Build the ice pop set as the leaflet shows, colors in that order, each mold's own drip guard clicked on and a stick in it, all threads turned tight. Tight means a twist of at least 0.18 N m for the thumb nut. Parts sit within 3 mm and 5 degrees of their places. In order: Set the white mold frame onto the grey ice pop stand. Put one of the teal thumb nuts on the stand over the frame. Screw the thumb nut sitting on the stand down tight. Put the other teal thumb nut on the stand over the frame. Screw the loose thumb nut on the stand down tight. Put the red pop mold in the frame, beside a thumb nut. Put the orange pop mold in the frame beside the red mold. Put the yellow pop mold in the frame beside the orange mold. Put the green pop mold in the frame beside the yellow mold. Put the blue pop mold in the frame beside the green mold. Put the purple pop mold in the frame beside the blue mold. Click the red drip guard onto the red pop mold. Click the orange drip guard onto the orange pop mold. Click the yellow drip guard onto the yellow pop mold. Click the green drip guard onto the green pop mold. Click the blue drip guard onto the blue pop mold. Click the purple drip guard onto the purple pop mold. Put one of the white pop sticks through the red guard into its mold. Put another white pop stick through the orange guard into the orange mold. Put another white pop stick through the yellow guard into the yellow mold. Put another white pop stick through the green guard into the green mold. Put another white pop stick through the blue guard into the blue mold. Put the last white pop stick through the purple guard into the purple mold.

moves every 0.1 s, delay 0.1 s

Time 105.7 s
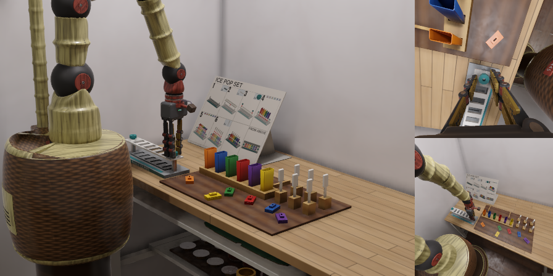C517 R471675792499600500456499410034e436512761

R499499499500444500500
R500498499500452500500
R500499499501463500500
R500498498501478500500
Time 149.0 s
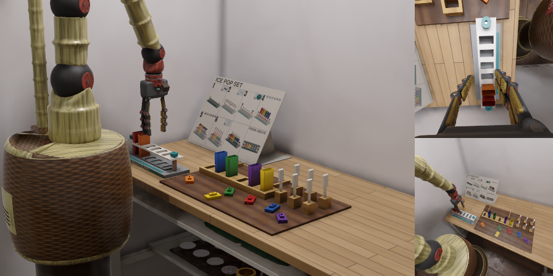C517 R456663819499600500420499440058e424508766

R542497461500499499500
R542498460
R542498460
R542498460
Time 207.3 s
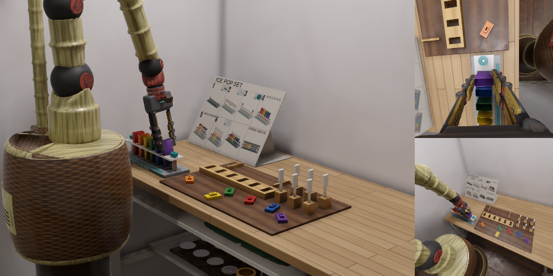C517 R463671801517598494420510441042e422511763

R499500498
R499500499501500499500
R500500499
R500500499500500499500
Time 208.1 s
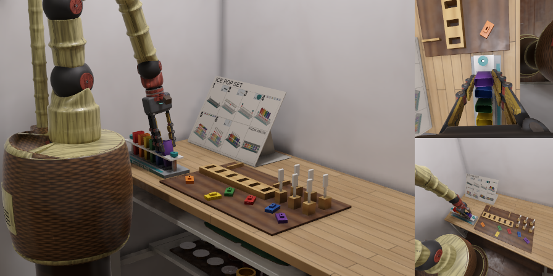C517 R463672801519598494420512441042e422512763

R500500499
R500500499
R500500499
hold
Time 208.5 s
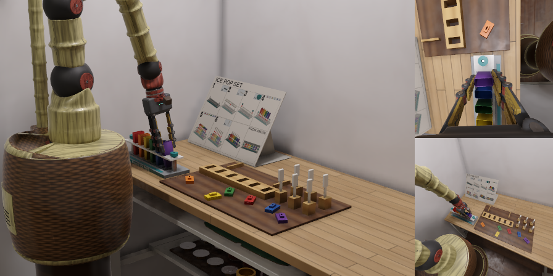C517 R463673801519598494420512441042e422512763

R500500498
R500500498
hold
hold
R499503499500500504500
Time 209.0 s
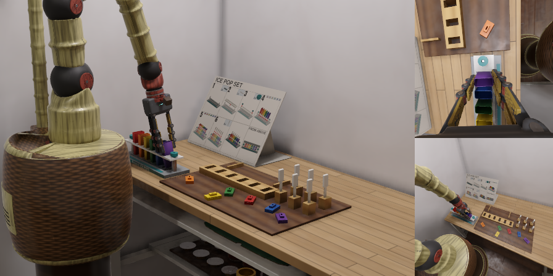C517 R463673801518598495420512441042e422512764

R499505498499500508500
R499507497499500510500
R498508497499500510500
R497508496500500507500
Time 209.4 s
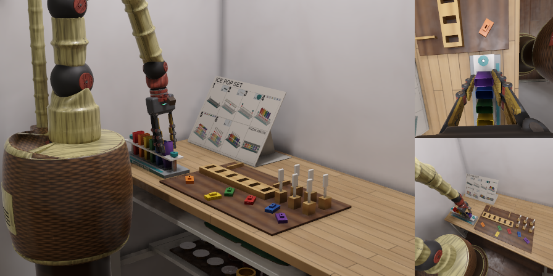C517 R464673801509599493420503441043e428511767

R496508496
hold
hold
R496503496
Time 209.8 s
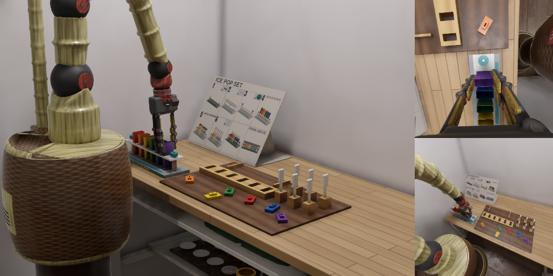C517 R464673802507600494420502441042e429512767

R496499496
R498498495501500504500
R500498495503500504500
R502497496504500504500
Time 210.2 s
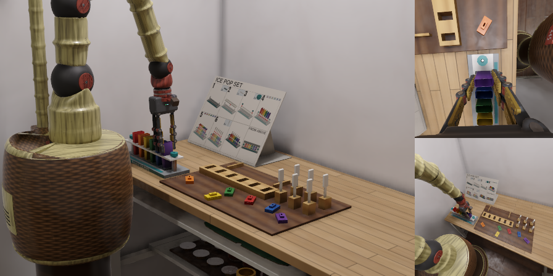C517 R464673801503600495419500441042e430511766

R503497496504500503500
R502500497
R501503498
R500505498
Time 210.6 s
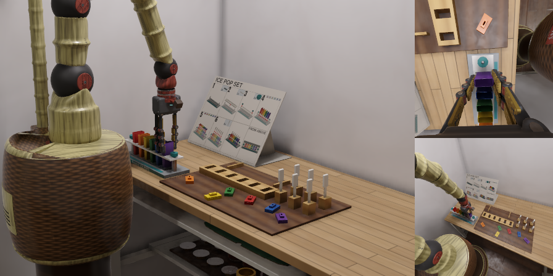C517 R465673800500600500419500441042e432511765

R500506498
hold
hold
R499501498
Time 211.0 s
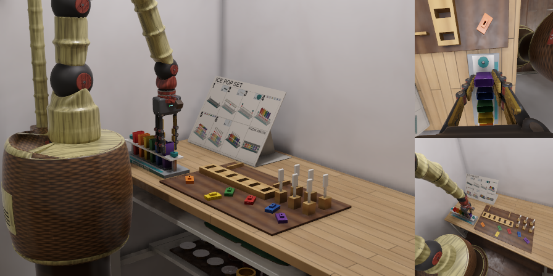C517 R465673800500600499419499441042e432511765

R499497497500500500500
R499496497502500502500
R500496497504500503500
R500498498
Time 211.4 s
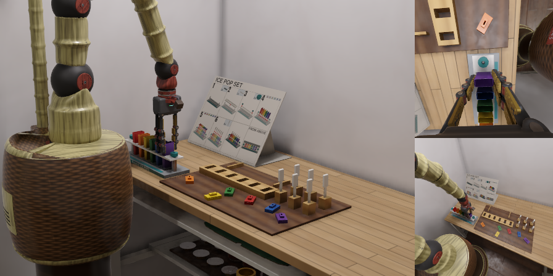C517 R465673800498600501419499441042e432510763

R499500499
R499502499
R499503499
R500503499
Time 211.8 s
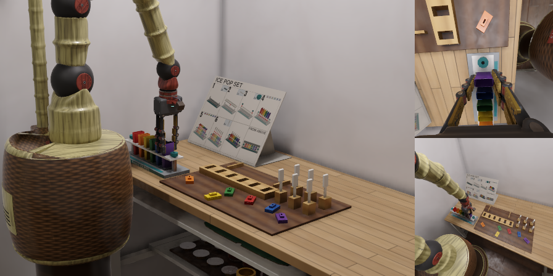C517 R465673800497600503420499441042e433511764

R500503499
hold
hold
R500499499
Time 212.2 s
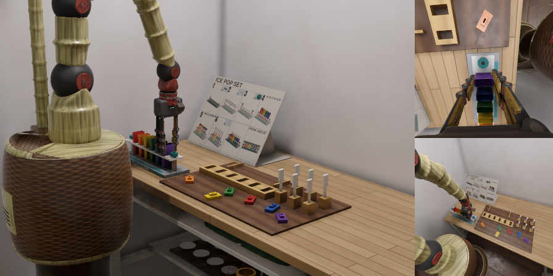C517 R465674800497600503420499441042e433512764

hold
hold
hold
hold
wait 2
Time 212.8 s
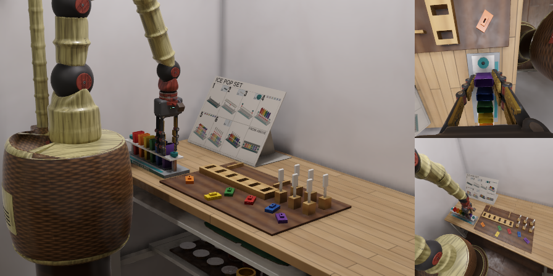C517 R465674800497600503420499441042e433512764

hold
R499498499500500500516
hold
hold
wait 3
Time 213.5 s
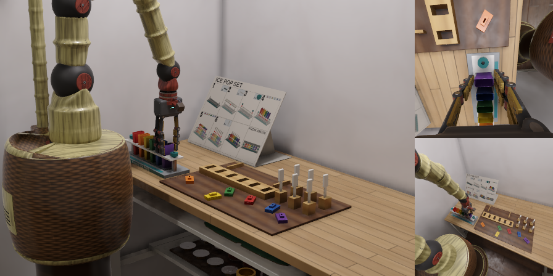C517 R465674800497600503420499441059e433511764

hold
R500496498
R500492498500500500470
R500483498
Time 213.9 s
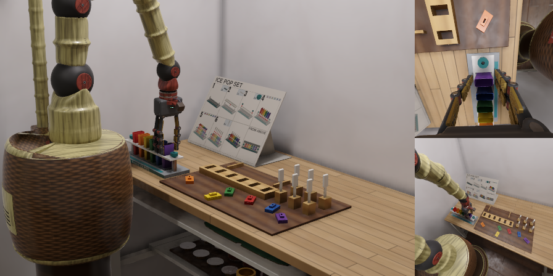C517 R465673800497600503420499441058e433511763

R499474498
R505471492501501500500
R515477481500504500500
R526487470500508500500
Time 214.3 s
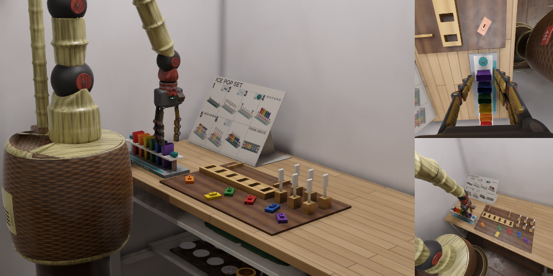C517 R467663797497600503418500442050e428505756

R533496462499512500500
R536502458499515500500
R538506456499516499500
R538508455498517499500
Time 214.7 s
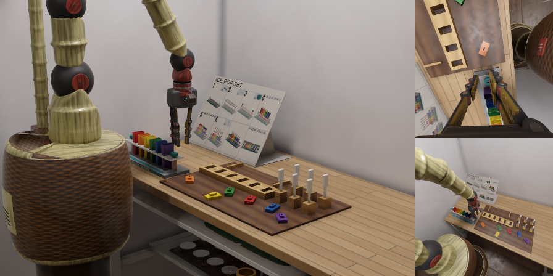C517 R481664781497600504409499459028e434506750

R538509455498517499500
R538509455498517499500
R538510455498516498500
R538510454498516499500
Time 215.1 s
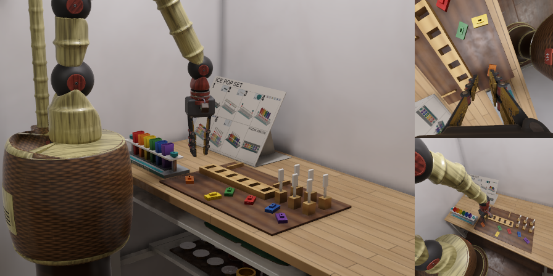C517 R497667764499600503402499481028e445509744

R538510454498517499500
R539509455498517499500
R538509455498517499500
R538509456498516499500
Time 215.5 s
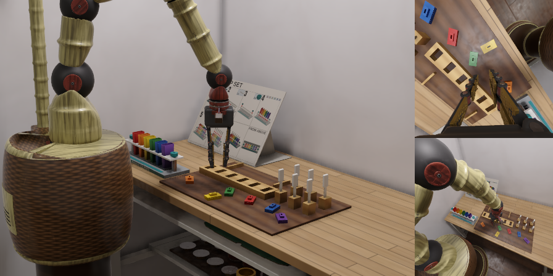C517 R512672746499600502400499504028e456515736

R537510457498516499500
R535511460498515499500
R531511464499513499500
R525511470499509499500
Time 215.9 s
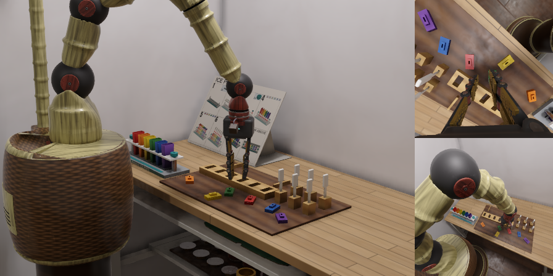C517 R527676730499600501403499525028e466521728

R519510477499505499500
R513509485
R507506492
R502504497499500499500
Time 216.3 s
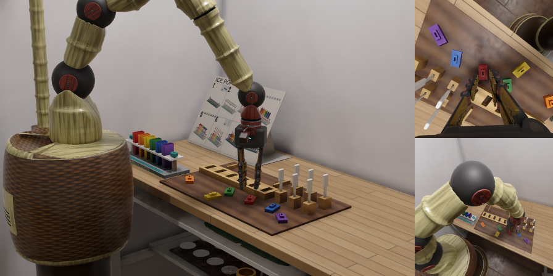C517 R533680722499600501404499529028e471526725

hold
R499500500
hold
hold
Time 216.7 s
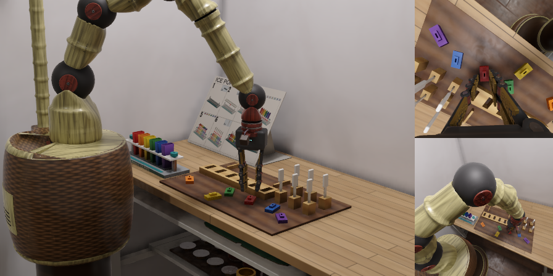C517 R533681722500600500404500529028e471527725

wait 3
R499498501
R499497502
R498497502
R498498502
hold
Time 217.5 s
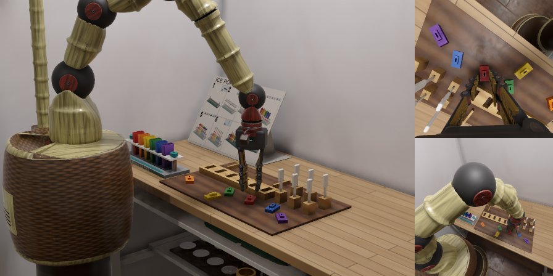C517 R533681723500600500404500529028e471526725

hold
hold
R499498500
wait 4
R499503500500500500496
R498507500
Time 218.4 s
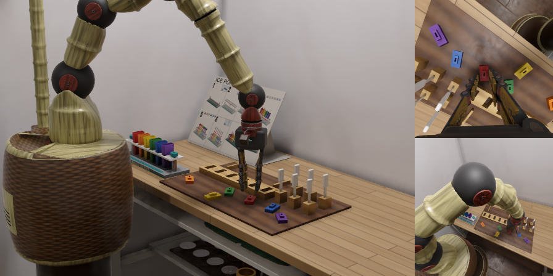C517 R533681723500600500404500529028e472527725

R498513500
R499514501500501499500
R498512501
R498507501
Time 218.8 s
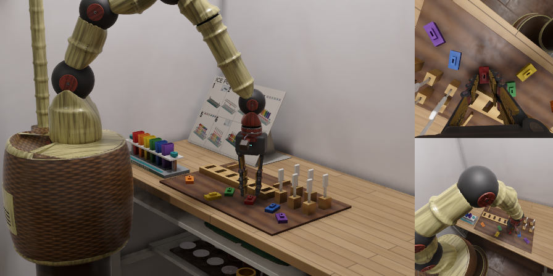C517 R533687723500600500405500530025e474530725

R498502500
R498500500
R499499500
R499499500500500500482
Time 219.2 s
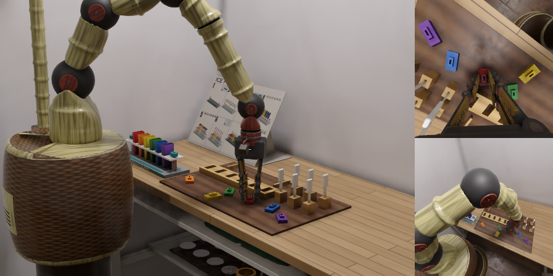C517 R533689723500600500405500530024e475531725

hold
hold
hold
hold
hold
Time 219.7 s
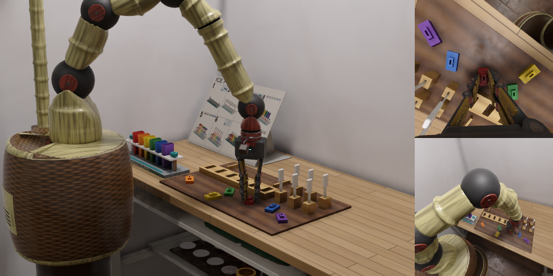C517 R533689722500600500405500530016e475531725

hold
hold
hold
hold
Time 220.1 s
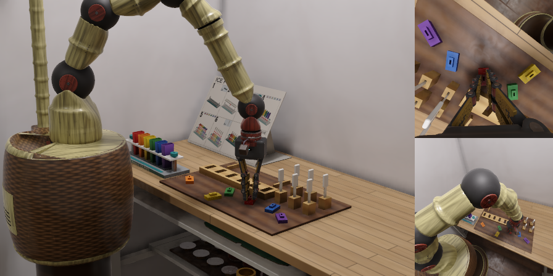C517 R533689722500600500405500530011e475531725

R499497501
R498493501
R497487503
R491480509
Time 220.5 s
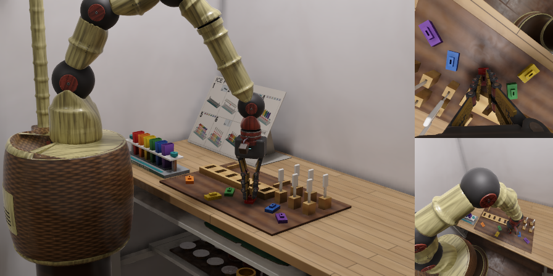C517 R533687723500600500405500530011e474530725

R484475518500501500500
R477476527500503500500
R471479534500505500500
R467483538500506501500
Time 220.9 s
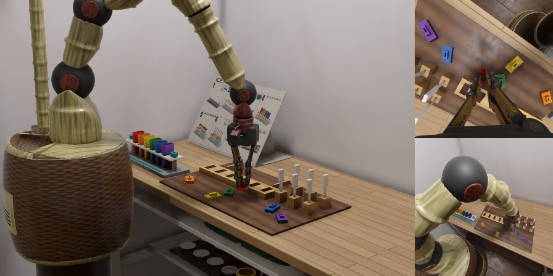C517 R525678733501600500406501533011e465521731

R466485541500507501500
R465486542501507501500
R463487543501507501500
R463487543501507501500
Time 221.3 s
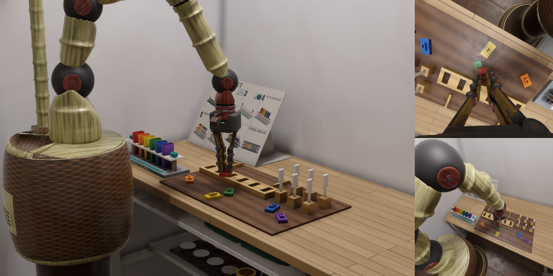C517 R511673750501600499409501542011e454515739

R463487543501508500500
R463487543501508500500
R463488543501507501500
R463488543501507502500
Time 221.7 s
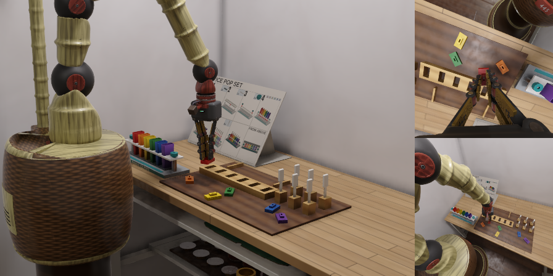C517 R496668767502600498414502552011e443510747

R463488543501507501500
R463488543501507501500
R463487543501507501500
R464487543502507501500
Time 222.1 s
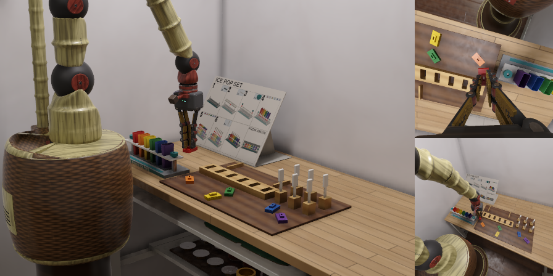C517 R481663785501600498420503560011e433506753

R464487543502507501500
R463487542502508501500
R463487543501508502500
R463487543501507502500
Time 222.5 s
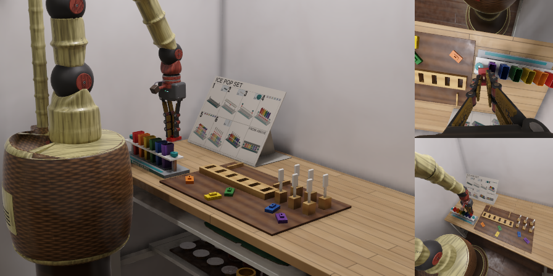C517 R467659802502600498427502568011e424504758

R464487543501507501500
R464487543501507501500
R464487543501507501500
R464489542501507502500
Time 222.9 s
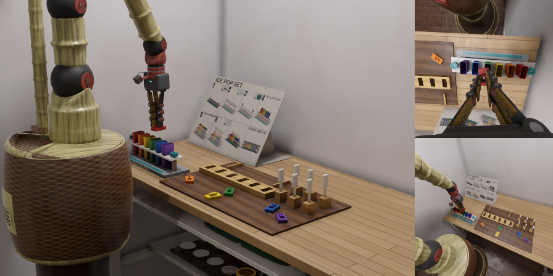C517 R452654820502600498434503575011e418504763

R465491540501507502500
R468494537501506501500
R472497533501504501500
R478503527
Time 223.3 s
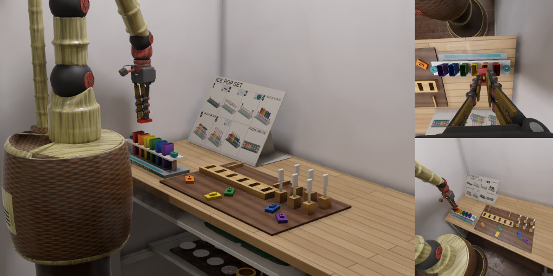C517 R439652835501600498440503580011e414505770

R484507519501501501500
R491508510
R496506504
R499503500
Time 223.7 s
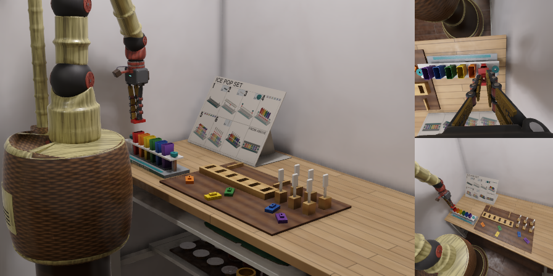C517 R435655841500600498441502580011e413508775

R499501499
hold
hold
hold
hold
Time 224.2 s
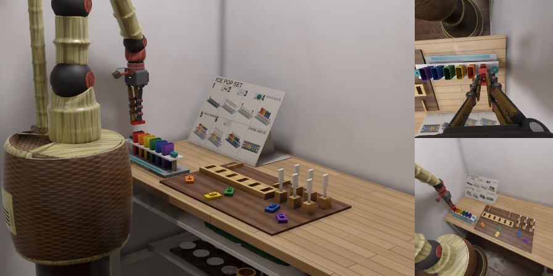C517 R435656841500600498441501580011e413508776

R500498498
R501498497
hold
hold
hold
